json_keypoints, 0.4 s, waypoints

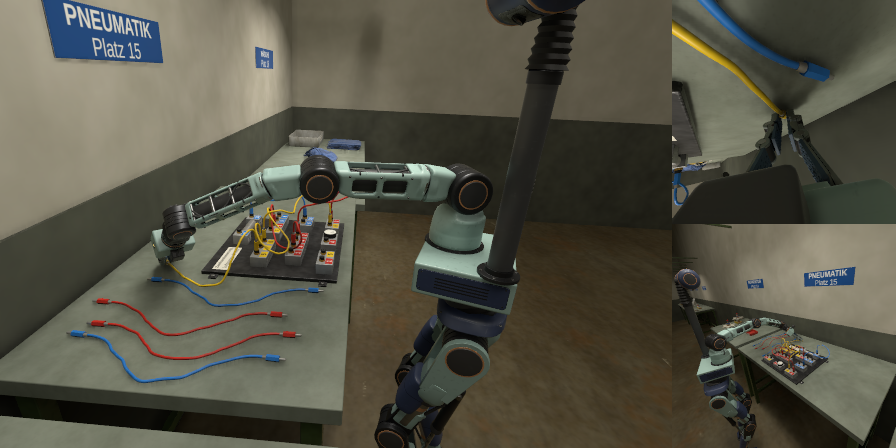R 820 221 907, 64 -37 -68, 49 87 -1, 11. Base. Camera -15 942 1445, 35 -86 -38, -92 -39 4
{"arm": {"points": [743.7, 265.6, 988.2, 812.8, 208.1, 907.2, 827.9, 234.7, 907.0]}, "base": [0.0, 0.0, 0.000]}

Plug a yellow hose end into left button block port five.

{"arm": {"points": [704.8, 220.9, 1131.5, 763.4, 185.3, 1032.5, 775.2, 201.1, 1035.8]}, "base": [0.0, -0.1, 0.000]}
